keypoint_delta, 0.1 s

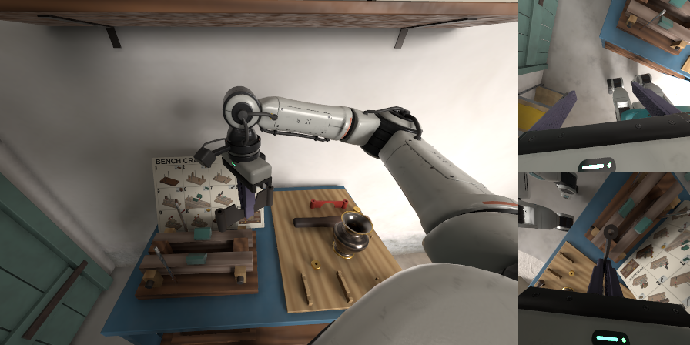R -29 339 308, 0 100 0, -58 0 81, 5. L -318 251 -21, 0 100 0, 84 0 55, 128. Base. Head -33 35. Camera 598, 0 58 82, 100 0 0

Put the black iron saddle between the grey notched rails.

R447495499498500507496500492 L500500500500500499500500499 B500500500
